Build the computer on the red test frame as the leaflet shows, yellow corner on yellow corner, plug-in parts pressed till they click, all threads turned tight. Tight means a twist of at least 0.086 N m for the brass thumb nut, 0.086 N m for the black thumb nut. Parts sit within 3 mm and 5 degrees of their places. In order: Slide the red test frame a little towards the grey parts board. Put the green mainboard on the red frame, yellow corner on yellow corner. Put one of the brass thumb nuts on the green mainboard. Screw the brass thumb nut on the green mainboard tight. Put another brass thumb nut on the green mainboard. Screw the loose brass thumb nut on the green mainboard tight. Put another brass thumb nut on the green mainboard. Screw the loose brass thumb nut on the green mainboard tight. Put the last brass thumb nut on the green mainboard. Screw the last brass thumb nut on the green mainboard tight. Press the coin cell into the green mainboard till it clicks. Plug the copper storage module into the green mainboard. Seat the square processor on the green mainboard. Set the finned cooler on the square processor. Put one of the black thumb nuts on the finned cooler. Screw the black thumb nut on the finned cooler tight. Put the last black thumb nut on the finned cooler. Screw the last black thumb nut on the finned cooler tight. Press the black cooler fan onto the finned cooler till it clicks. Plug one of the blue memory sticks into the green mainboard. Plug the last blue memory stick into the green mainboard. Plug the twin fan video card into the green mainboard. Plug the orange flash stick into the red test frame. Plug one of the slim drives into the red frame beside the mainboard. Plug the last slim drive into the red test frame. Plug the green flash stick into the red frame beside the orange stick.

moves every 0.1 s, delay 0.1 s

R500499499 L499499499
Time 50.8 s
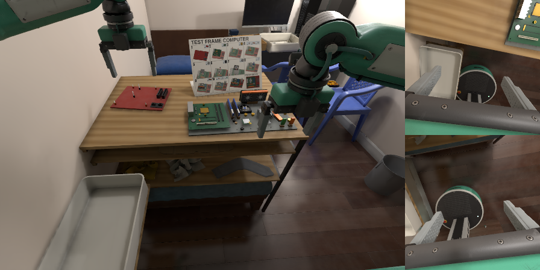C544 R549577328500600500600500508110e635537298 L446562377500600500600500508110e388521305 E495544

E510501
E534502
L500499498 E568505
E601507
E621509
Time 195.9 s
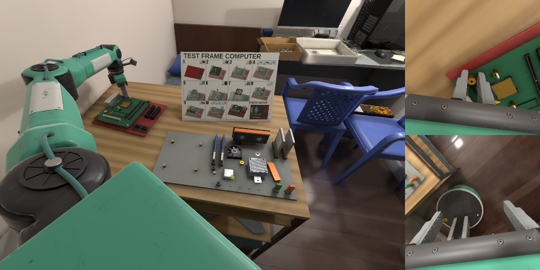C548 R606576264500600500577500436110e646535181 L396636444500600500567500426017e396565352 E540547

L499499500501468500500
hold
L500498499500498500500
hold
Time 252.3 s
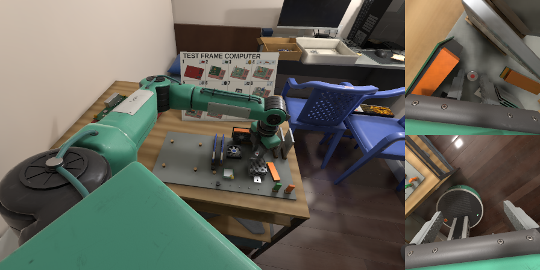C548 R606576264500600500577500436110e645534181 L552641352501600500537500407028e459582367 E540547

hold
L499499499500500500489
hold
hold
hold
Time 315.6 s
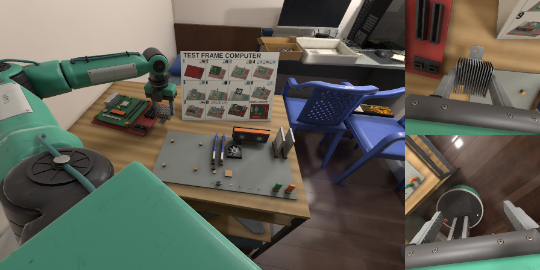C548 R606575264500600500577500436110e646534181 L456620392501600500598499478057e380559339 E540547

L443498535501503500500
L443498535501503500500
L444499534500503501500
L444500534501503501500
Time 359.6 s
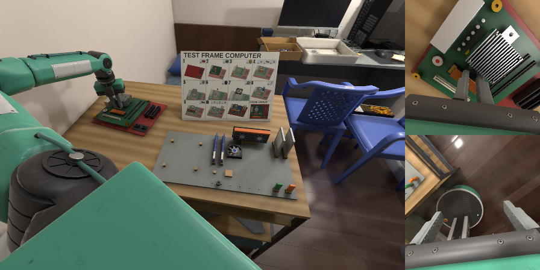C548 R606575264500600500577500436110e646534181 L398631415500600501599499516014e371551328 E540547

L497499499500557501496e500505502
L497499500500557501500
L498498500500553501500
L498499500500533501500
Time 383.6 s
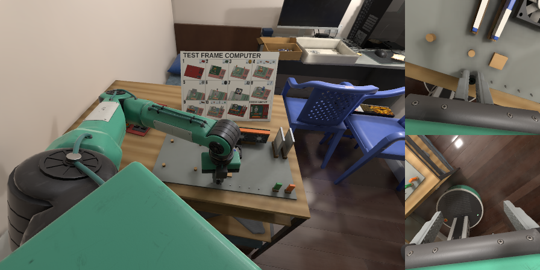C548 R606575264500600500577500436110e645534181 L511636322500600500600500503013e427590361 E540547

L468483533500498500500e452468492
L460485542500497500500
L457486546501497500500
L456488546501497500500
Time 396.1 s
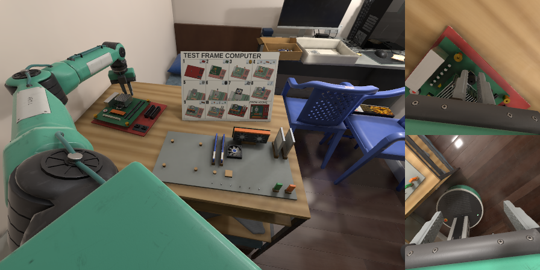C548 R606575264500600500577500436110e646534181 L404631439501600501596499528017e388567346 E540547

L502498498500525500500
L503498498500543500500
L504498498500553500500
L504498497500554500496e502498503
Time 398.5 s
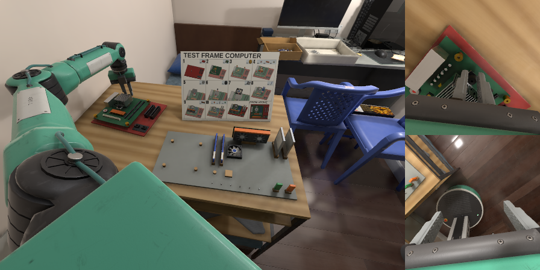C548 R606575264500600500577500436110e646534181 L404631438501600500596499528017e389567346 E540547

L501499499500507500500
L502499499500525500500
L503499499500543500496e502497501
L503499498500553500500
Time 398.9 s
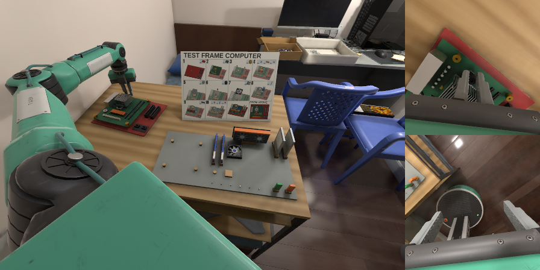C548 R606575264500600500577500436110e646534181 L404631439501600500599499512013e389567346 E540547

L503499498500555500500
L503499497500555500500
L503499497500551500500
L502499497500532500500
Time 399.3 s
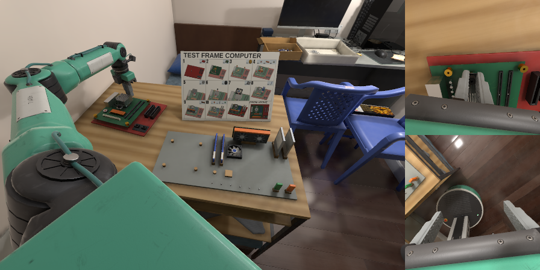C548 R606575264500600500577500436110e646534181 L405631438501600500579499439013e388566346 E540547

L501499498500513500500
hold
hold
L500499499500497500510
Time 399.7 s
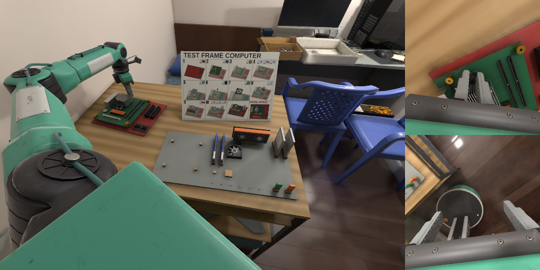C548 R606575264500600500577500436110e646534181 L406631438501600500558499419013e388566346 E540547

L500499499500492500504
L499498500501475500500
L498498500501457500500
L497498500500448500500
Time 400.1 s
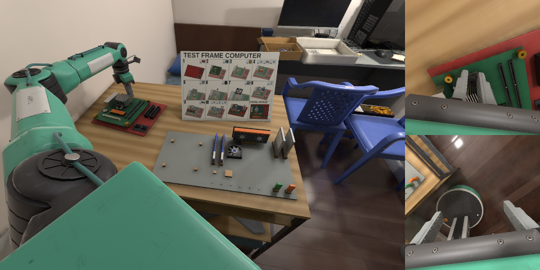C548 R606575264500600500577500436110e646534181 L406631438501600500571500429017e388566346 E540547

L497499500500446500500
L497498499500445500500
L497498498500449500500
L498498498500467500500
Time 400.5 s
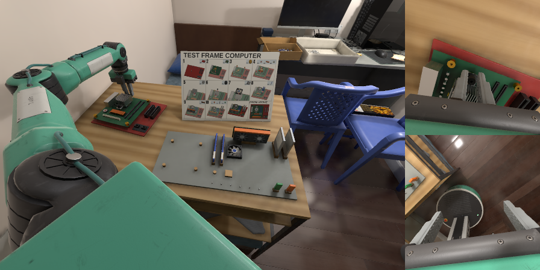C548 R606575264500600500577500436110e646534181 L404631439501600500600499498017e389566346 E540547

L499499499500487500500
hold
hold
L501498498501502500493
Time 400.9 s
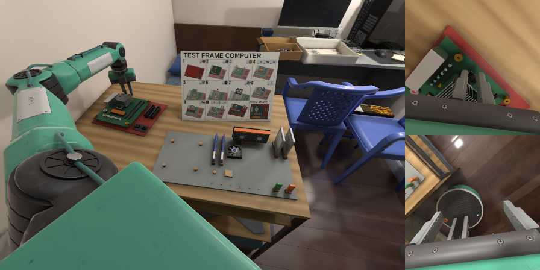C548 R606575264500600500577500436110e646534181 L404632439501600500596500528017e389567347 E540547

L501498498501508500500
L502498498500525500500
L503498498500543500500
L504498498500553500496
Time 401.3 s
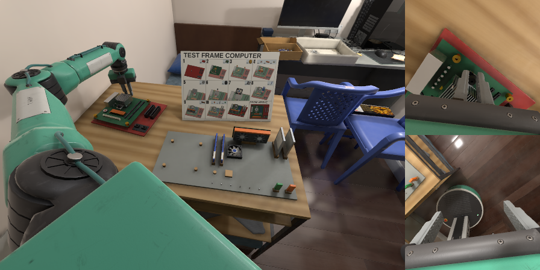C548 R606575264500600500577500436110e646534181 L404632439501600501599499512014e388566346 E540547

L503498497500555500505e502499503
L503498497500554500500
L502498497500551500500
L502498497500533500500
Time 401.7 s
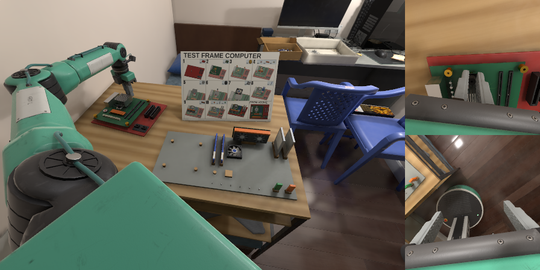C548 R606575264500600500577500436110e646534181 L405632438501600501580500440014e388566346 E540547

L501498498500513500500
hold
hold
L500498499500498500510
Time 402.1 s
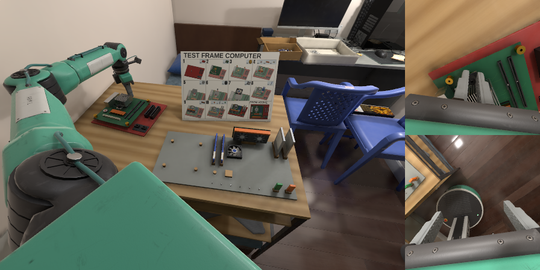C548 R606575264500600500577500436110e646534181 L406632438501600500559500419014e388566346 E540547

L499498499500492500503
L499498499500475500500
L498499500500457500500
L497499500500448500500
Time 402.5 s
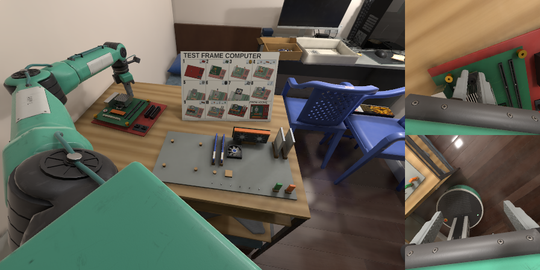C548 R606575264500600500577500436110e646534181 L405631438501600500571499429017e388566346 E540547

L497499500500445500500
L497498499500445500500
L498498499500449500500e502498502
L498498498500467500500
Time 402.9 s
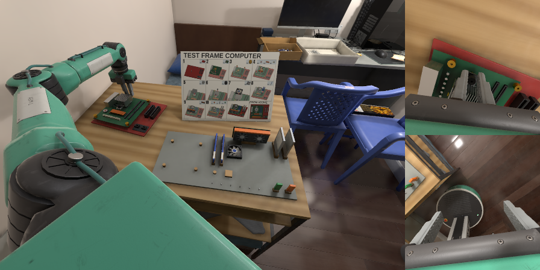C548 R606575264500600500577500436110e646534181 L404632439501600500600499499017e389567346 E540547

hold
hold
hold
L500498499500502500493
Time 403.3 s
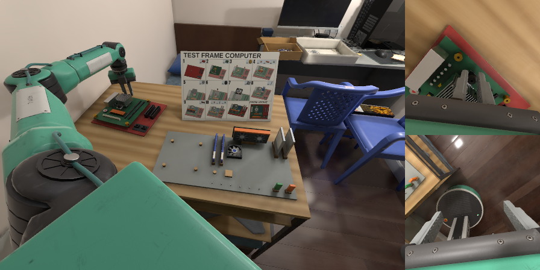C548 R606575264500600500577500436110e646534181 L404631438501600500596499528017e388566346 E540547

L501498499500507500500
L502498499500525500500
L503498499501543500500
L504498498501553500496
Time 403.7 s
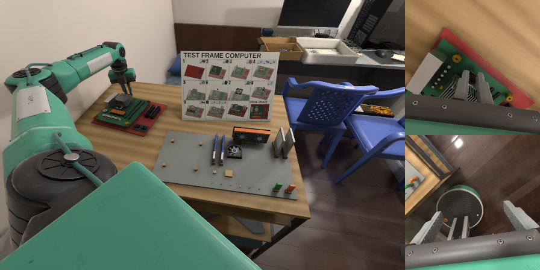C548 R606575264500600500577500436110e646534181 L404631438501600500599499513013e389566346 E540547

L503499498500555500500
L503499497500555500500
L503499497500551500500
L502498497500533500500
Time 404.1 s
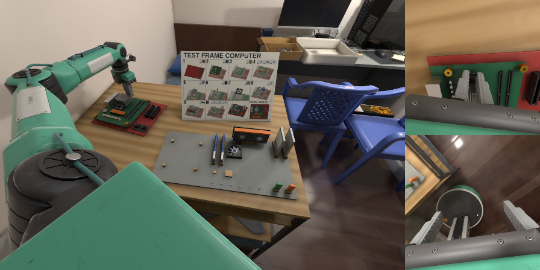C548 R606575264500600500577500436110e646534181 L405631438501600500580499439013e388566346 E540547

hold
hold
L500498499
hold
L500498499500500500510
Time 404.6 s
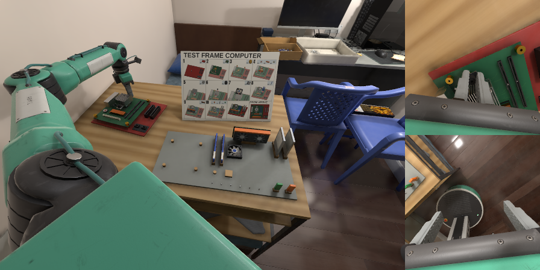C548 R606575264500600500577500436110e646534181 L406631438501600500559500419013e388566346 E540547

L500498499500498500504
L500499499500493500500
L499499499500475500500
L498499500500457500500
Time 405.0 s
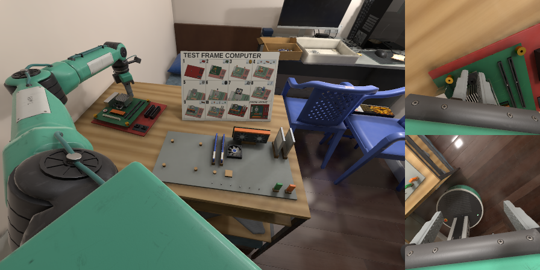C548 R606575264500600500577500436110e646534181 L406631438501600500562499422017e388566346 E540547

L497498500500447500500
L497498500500446500500
L497499499500446500500e501497500
L497499498500449500500
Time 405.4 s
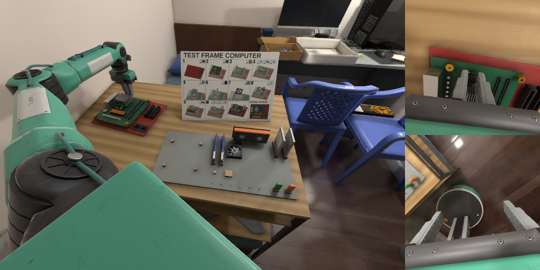C548 R606575264500600500577500436110e646534181 L404631439501600500598499479017e389567347 E540547

L498498499501467500500
L499498498500487500500
L500498499500498500500
hold
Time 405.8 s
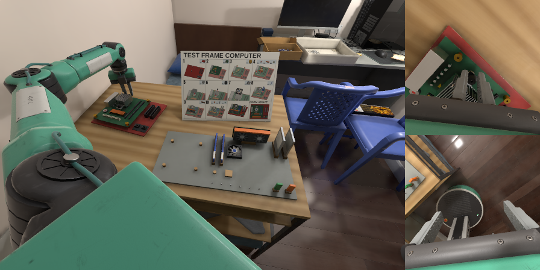C548 R606575264500600500577500436110e646534181 L404631438501600500596499528017e388566346 E540547

L501499499500501500493
L501499498500502500500
L501499499500507500500
L502499499500525500500
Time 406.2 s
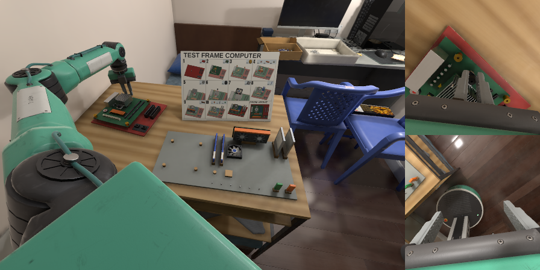C548 R606575264500600500577500436110e646534181 L404631439501600500596499527014e389566347 E540547

L503499499501543500496
L504499498501553500505
L503499497500554500500
L503499497500554500500
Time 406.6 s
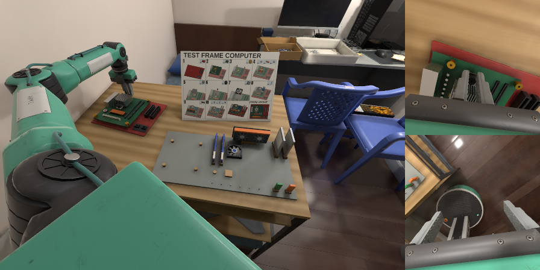C548 R606575264500600500577500436110e646534181 L405631439501600501594499465014e389566346 E540547

L503499497500551500500
L501499497500533500500
hold
L500499499500502500500
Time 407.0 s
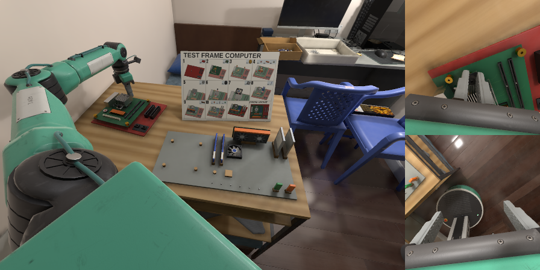C548 R606575264500600500577500436110e646534181 L406631438501600500560499420014e388566346 E540547

hold
hold
L500499499500498500510
L500499499500493500503
L499499500500475500500
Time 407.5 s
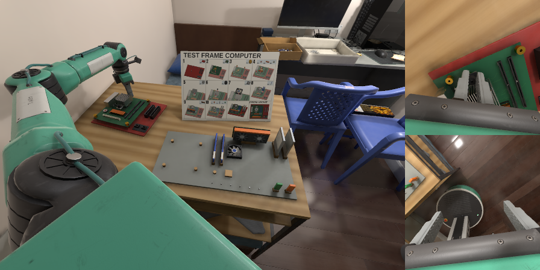C548 R606575264500600500577500436110e646534181 L406631438501600500560499420015e388566346 E540547

L498498500500457500500
L498498500500448500500
L497498499500446500500
L497498499500445500500e501497500
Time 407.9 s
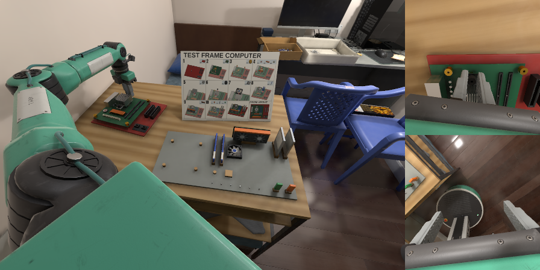C548 R606575264500600500577500436110e646534181 L405631439501600500595499469017e389567347 E540547

L497498499500449500500
L498498499501467500500
hold
L500498498500498500500
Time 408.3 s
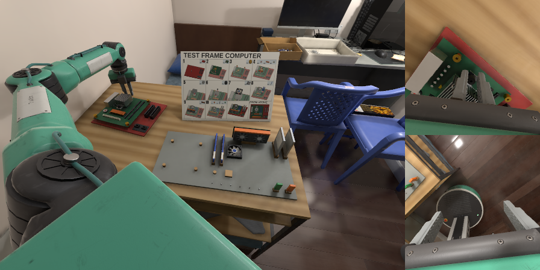C548 R606575264500600500577500436110e646534181 L404632439501600500597499526017e389566346 E540547

hold
hold
L500499499500502500493
L501499499500507500500
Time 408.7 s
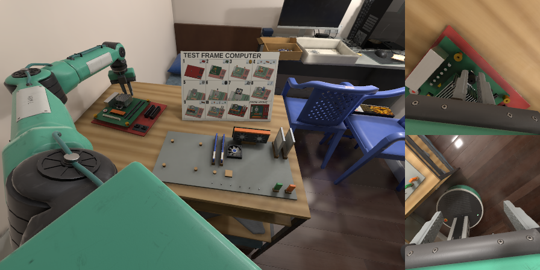C548 R606575264500600500577500436110e646534181 L404631438501600500596499528017e388566346 E540547

L502498499500525500500
L503498499501544500500
L504498498501553500500
L504498498500554500496
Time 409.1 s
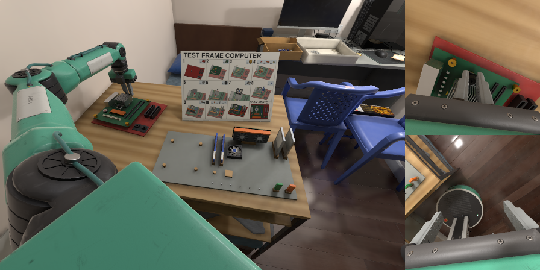C548 R606575264500600500577500436110e646534181 L405631439501600501599499484013e389566346 E540547

L503499497500554500500
L503498497500551500500
L502498497500533500500
L501498498500513500500
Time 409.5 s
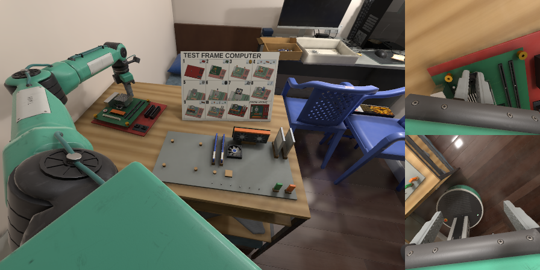C548 R606575264500600500577500436110e646534181 L406632438501600500560500420013e388566346 E540547

hold
hold
L500498499501498500510
L500498499501492500504
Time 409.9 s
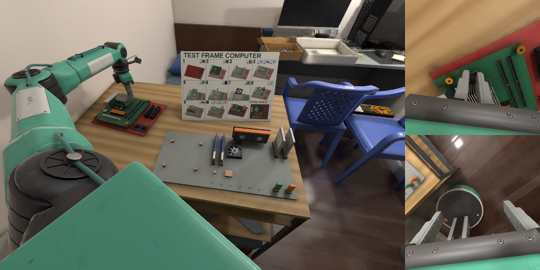C548 R606575264500600500577500436110e646534181 L406632438501600500559499419013e388566346 E540547

L499499499500475500500
L498499500500457500500
L497499501500447500500
L497498500500445500500
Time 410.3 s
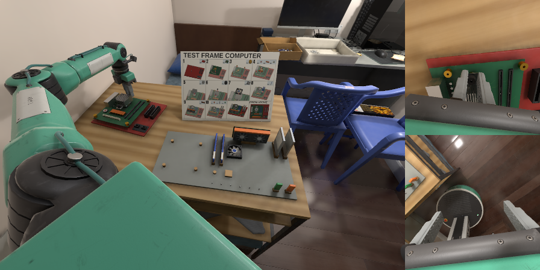C548 R606575264500600500577500436110e646534181 L405632438501600501588500452017e388566346 E540547

L497498499500446500500e502498502
L497498498500449500500
L498498499500467499500
L499499499500487500500
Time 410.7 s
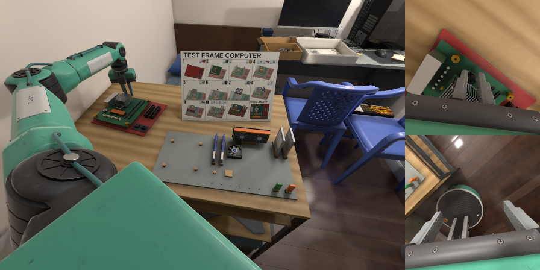C548 R606575264500600500577500436110e646534181 L404631439501600500597499523017e389566347 E540547

hold
hold
L501498498501502500493
L501498498501507500500
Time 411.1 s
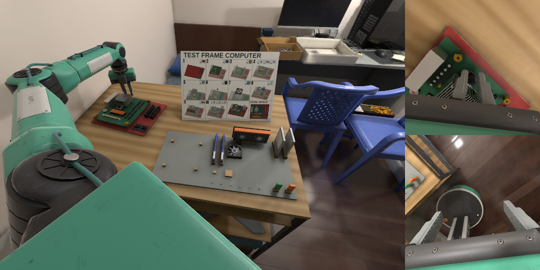C548 R606575264500600500577500436110e646534181 L404631439501600500596499528017e389566347 E540547

L502498498500525500500
L503498498500544500500
L504498497500553500496
L504498497500554500505
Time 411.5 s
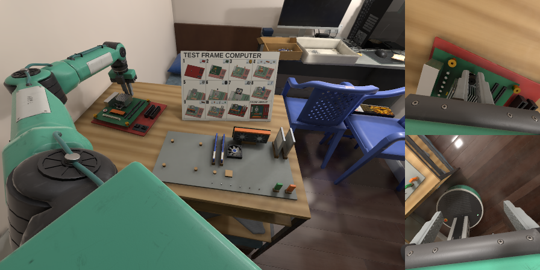C548 R606575264500600500577500436110e646534181 L405631438501600501599500485014e388566346 E540547

L503498496499555500500
L503498496499551500500
L501498496500533500500
L501498497500513500500
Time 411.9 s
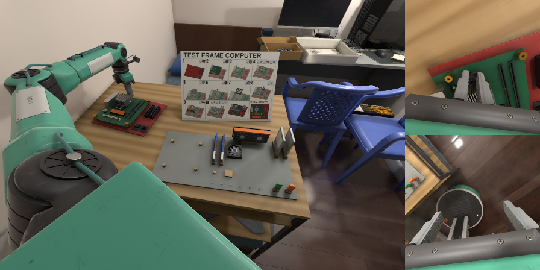C548 R606575264500600500577500436110e646534181 L406631438501600500563500422014e388566346 E540547

L500498498
hold
L500498498500499500510
L500498498500498500503
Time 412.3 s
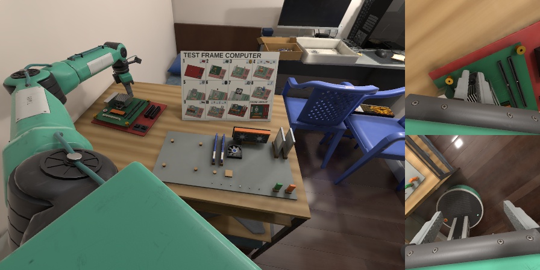C548 R606575264500600500577500436110e646534181 L406631438501600500559500419014e388566346 E540547

L500498499500493500500
L499499500500475500500
L498499501500456500500
L497499500500447500500
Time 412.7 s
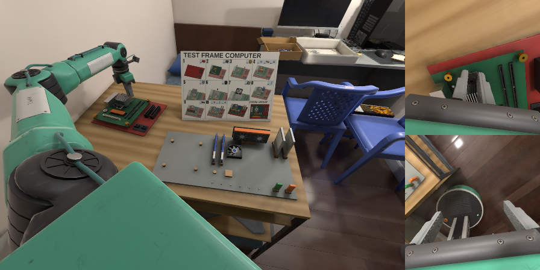C548 R606575264500600500577500436110e646534181 L405631438501600500576500435017e388566346 E540547

L497498500500446500500e503498503
L497498499500446500500
L497498499501449500500
L498499498500467500500
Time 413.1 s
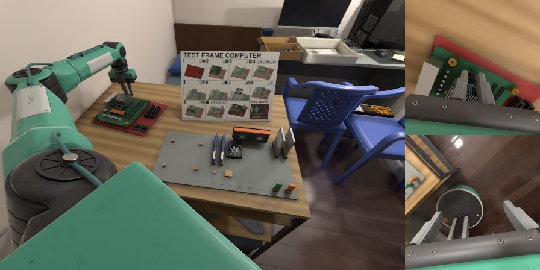C548 R606575264500600500577500436110e646534181 L404631439501600500600499508017e389566347 E540547

L499499498500487500500
L501498499
hold
L500498499500501500493
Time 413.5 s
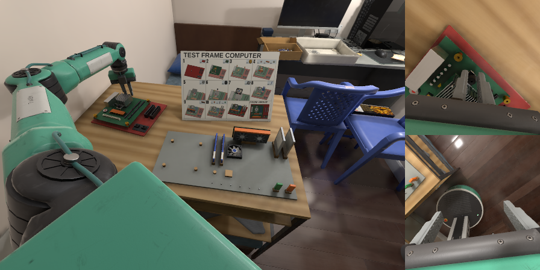C548 R606575264500600500577500436110e646534181 L404631439501600500596499528017e389566346 E540547

L500498498500503500500
L501498498501507500500
L502498499500525500500
L503498499500543500500
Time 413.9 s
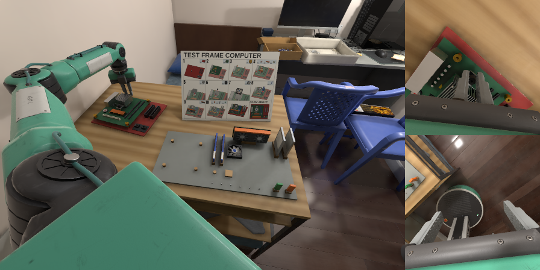C548 R606575264500600500577500436110e646534181 L404631438500600501598499520013e388566346 E540547

L503498498500553500496
L503498498500554500500
L503498497500554500500
L503498497500551500500
